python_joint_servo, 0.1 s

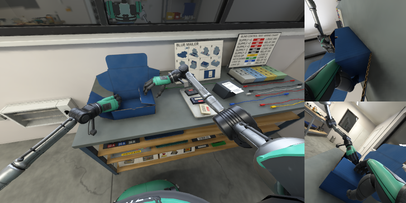R joints 52 25 -30 60 103 -84 -79, 559 -110 93, -1 47 -88, 0 88 47, 61, tips 15 8 125, 21 85 125, 4 84 125, -12 86 121, -27 88 109. L joints 30 43 -43 102 50 -25 -74, 583 119 45, 87 2 -49, -2 100 1, 0, tips 18 -46 119, 22 -59 123, 4 -59 121, -12 -71 122, -28 -73 109. Torso joints 290. Base. Head -12 41. Camera 115 -18 497, 68 -15 -72, -20 -98 1
right.servo_j([0.913, 0.444, -0.527, 1.040, 1.797, -1.470, -1.376])
right.gripper.move(0.061)
right.move_thumb(0.015, 0.008, 0.125)
right.move_index(0.021, 0.085, 0.125)
right.move_middle(0.004, 0.084, 0.125)
right.move_ring(-0.012, 0.086, 0.121)
right.move_little(-0.027, 0.088, 0.109)
left.servo_j([0.515, 0.754, -0.743, 1.775, 0.871, -0.434, -1.286])
left.gripper.move(0.000)
left.move_thumb(0.018, -0.046, 0.119)
left.move_index(0.022, -0.059, 0.123)
left.move_middle(0.004, -0.059, 0.121)
left.move_ring(-0.012, -0.071, 0.122)
left.move_little(-0.028, -0.073, 0.109)
torso.move(0.290)
base.move(0.000, 0.000, 0.000)
head.move(-0.201, 0.720)

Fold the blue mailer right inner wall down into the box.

right.servo_j([0.902, 0.407, -0.533, 0.979, 1.786, -1.452, -1.435])
right.gripper.move(0.062)
right.move_middle(0.004, 0.086, 0.125)
right.move_ring(-0.012, 0.086, 0.122)
right.move_little(-0.028, 0.088, 0.109)
left.servo_j([0.505, 0.751, -0.750, 1.762, 0.863, -0.413, -1.298])
left.move_thumb(0.021, -0.064, 0.109)
left.move_index(0.021, -0.050, 0.119)
left.move_middle(0.005, -0.053, 0.119)
left.move_ring(-0.012, -0.072, 0.122)
left.move_little(-0.028, -0.074, 0.109)
